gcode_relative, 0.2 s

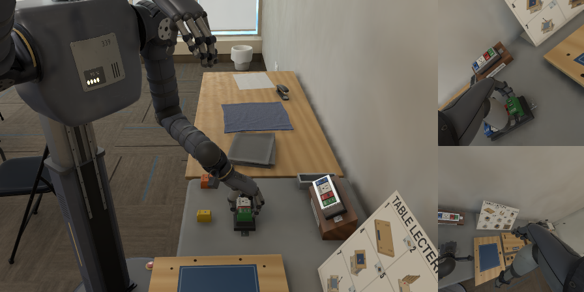R 370 47 1311, 0 0 -100, 100 0 0, 96, tips 15 -12 123, 21 106 124, 4 106 125, -13 107 122, -28 104 102. L 399 212 800, 0 0 -100, -80 -60 0, 38, tips 15 -20 124, 23 -73 125, 6 -73 125, -10 -42 56, -22 -42 51. Base. Camera 869 -493 1517, -54 68 -50, 79 61 -2

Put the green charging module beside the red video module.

T2 G91 G1 X-0.1 Y0.1 Z-9.1 A0.0 B0.0 C0.0 S23.5
